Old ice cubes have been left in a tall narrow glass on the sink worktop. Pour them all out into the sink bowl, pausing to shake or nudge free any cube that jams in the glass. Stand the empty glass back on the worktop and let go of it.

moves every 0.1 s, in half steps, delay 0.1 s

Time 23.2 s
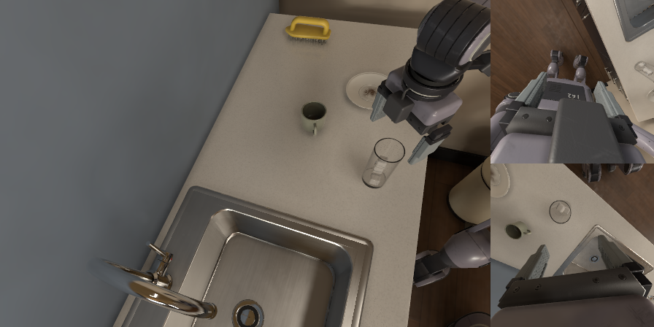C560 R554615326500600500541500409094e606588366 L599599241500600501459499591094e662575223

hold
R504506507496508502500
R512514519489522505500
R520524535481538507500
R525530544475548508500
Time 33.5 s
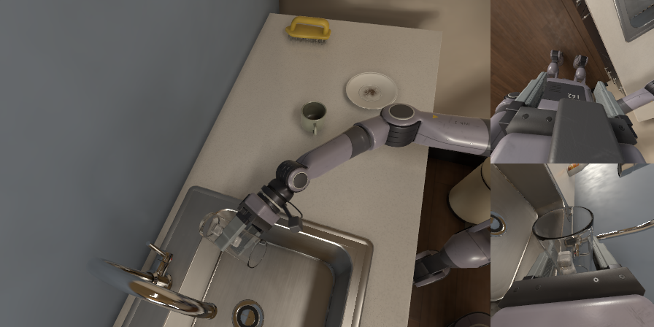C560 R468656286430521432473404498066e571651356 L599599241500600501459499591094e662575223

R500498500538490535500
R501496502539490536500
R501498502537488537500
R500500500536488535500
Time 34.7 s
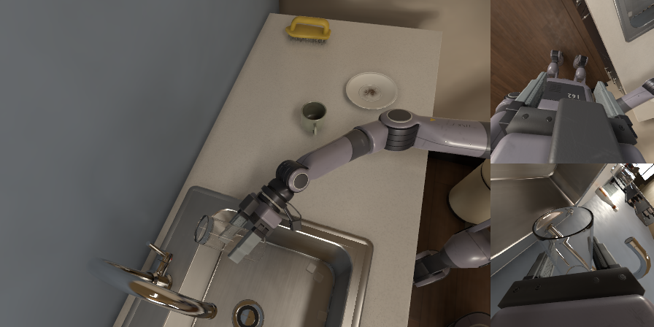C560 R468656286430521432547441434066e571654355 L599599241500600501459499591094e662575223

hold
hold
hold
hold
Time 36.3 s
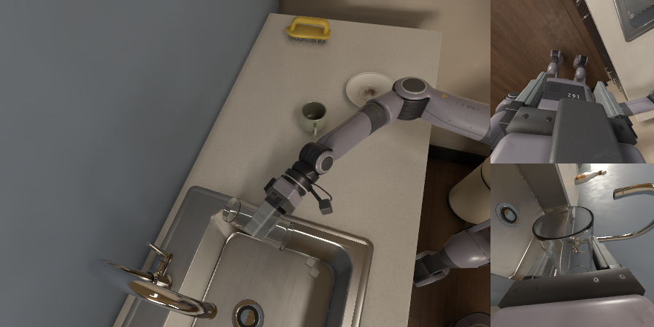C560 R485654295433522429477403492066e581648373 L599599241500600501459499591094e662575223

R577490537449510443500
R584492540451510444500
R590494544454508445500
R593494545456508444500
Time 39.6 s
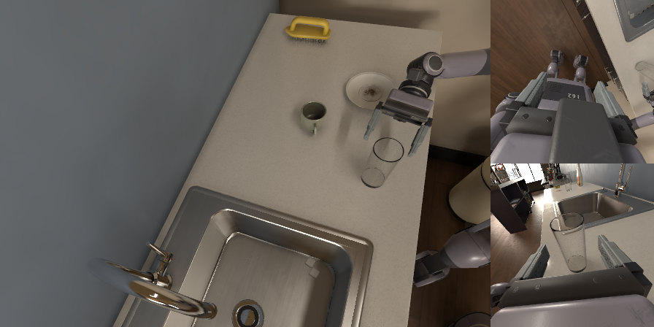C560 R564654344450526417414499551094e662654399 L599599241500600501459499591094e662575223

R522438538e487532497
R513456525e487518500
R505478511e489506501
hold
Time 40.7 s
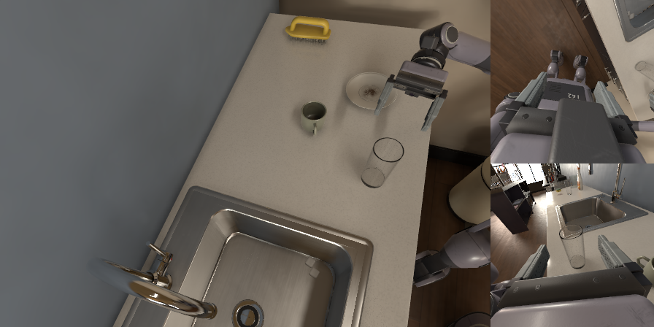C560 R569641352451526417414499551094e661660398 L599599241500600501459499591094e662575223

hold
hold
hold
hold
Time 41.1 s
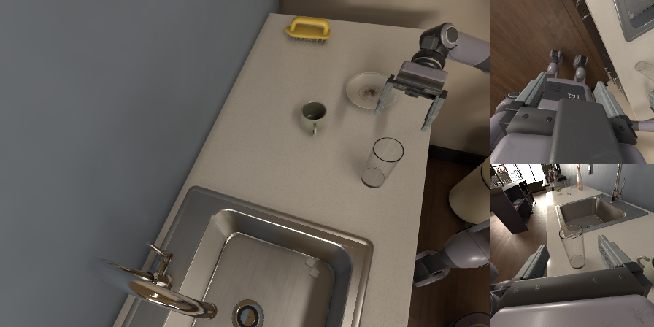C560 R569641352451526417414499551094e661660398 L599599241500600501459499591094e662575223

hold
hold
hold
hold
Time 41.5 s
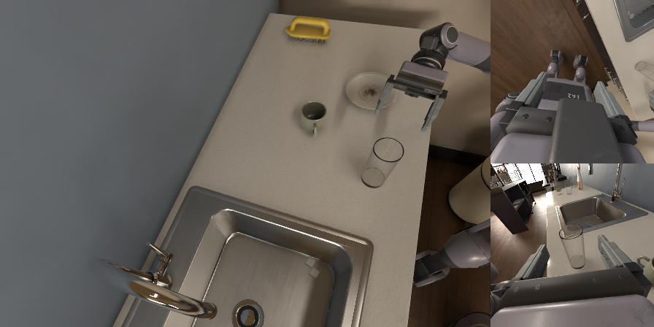C560 R569641352451526417414499551094e661660398 L599599241500600501459499591094e662575223

done
